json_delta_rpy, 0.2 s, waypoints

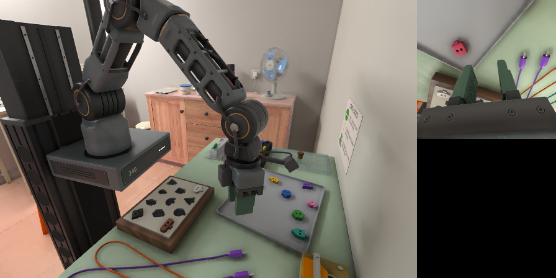R 527 -116 72, -1 0 -100, 53 -85 0, 34. Base. Camera 586 -482 377, -31 87 -39, 94 33 -2

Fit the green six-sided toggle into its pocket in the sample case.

{"arm": {"position": {"x": 51.3, "y": 27.2, "z": -0.1}, "rotation": {"roll": -0.2, "pitch": -0.4, "yaw": 13.5}}, "base": {"forward": 0.2, "left": 0.0, "turn_left": 0.0}}
